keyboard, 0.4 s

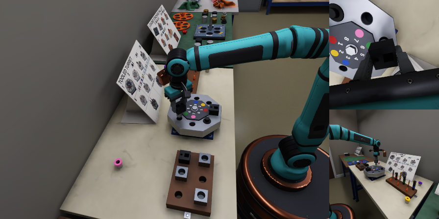R 19 613 651, 0 100 0, -84 0 -54, 44. Camera 1573, -5 69 72, 100 7 0

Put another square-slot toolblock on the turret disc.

> f4 x12
